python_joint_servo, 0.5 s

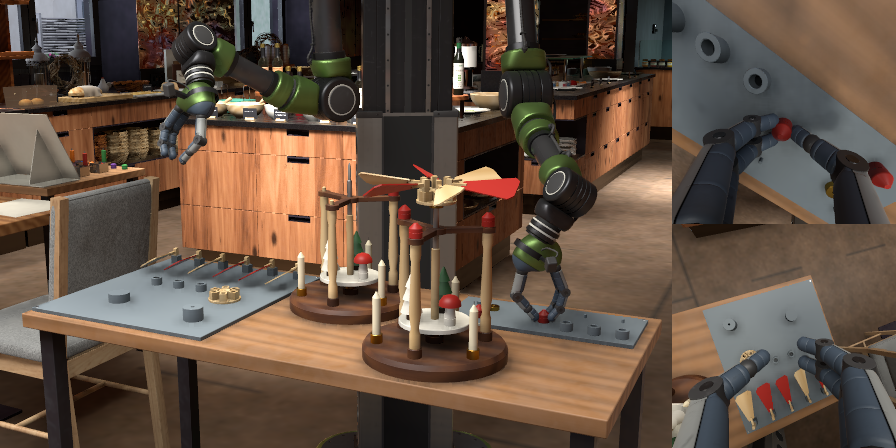R joints 63 -12 130 37 -107 75, 291 -504 303, 16 -37 -91, -67 -72 17, 30, tips 0 -24 145, 12 23 147, -12 23 146. L joints 4 11 58 34 -74 76, 493 206 19, -1 13 -99, 2 -99 -13, 11, tips 0 15 144, 12 -14 146, -12 -13 147. Torso joints 835. Base. Camera 2119 -200 539, -98 1 -21, 1 100 -1
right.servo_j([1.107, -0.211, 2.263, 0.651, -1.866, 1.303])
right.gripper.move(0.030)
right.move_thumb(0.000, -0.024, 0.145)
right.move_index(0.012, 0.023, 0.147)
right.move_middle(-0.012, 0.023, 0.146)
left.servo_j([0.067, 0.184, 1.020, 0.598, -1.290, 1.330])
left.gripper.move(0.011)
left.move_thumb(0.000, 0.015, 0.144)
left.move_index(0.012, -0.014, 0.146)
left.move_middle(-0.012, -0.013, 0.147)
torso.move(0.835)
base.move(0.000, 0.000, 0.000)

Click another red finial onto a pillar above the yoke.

right.servo_j([1.108, -0.212, 2.264, 0.652, -1.866, 1.302])
left.servo_j([-0.008, 0.029, 1.422, 0.601, -1.447, 1.452])
left.gripper.move(0.000)
left.move_thumb(0.000, -0.002, 0.137)
left.move_index(0.012, 0.001, 0.140)
left.move_middle(-0.012, 0.003, 0.140)
base.move(0.000, 0.000, 0.001)
